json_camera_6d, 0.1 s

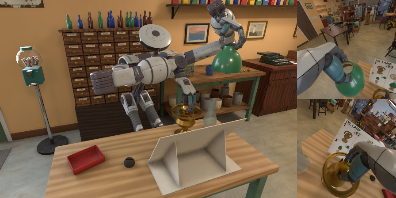R 228 42 1054, 1 91 41, 27 39 -88, 45, tips 22 22 153, 30 88 154, 6 88 155. L 457 -299 1009, -16 98 7, -89 -18 43, 55, tips 21 -20 153, 30 -94 155, 5 -95 154. Camera 676, -1 -91 -41
{"right": {"position": [0.228, 0.042, 1.054], "rotation": [0.962, -0.119, 0.247, 0.274, 0.395, -0.877], "gripper": 0.045, "thumb": [0.022, 0.022, 0.153], "index": [0.030, 0.088, 0.154], "middle": [0.006, 0.088, 0.155]}, "left": {"position": [0.457, -0.299, 1.009], "rotation": [-0.434, -0.008, -0.901, -0.886, -0.177, 0.428], "gripper": 0.055, "thumb": [0.021, -0.020, 0.153], "index": [0.030, -0.094, 0.155], "middle": [0.005, -0.095, 0.154]}}

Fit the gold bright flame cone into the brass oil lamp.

{"right": {"position": [0.228, 0.051, 1.057], "rotation": [0.962, -0.120, 0.246, 0.274, 0.394, -0.877], "gripper": 0.030, "thumb": [0.023, 0.038, 0.151], "index": [0.030, 0.079, 0.152], "middle": [0.006, 0.082, 0.153]}, "left": {"position": [0.456, -0.301, 1.009], "rotation": [-0.434, -0.008, -0.901, -0.886, -0.176, 0.428], "gripper": 0.040, "thumb": [0.024, -0.045, 0.149], "index": [0.029, -0.078, 0.151], "middle": [0.006, -0.086, 0.152]}}
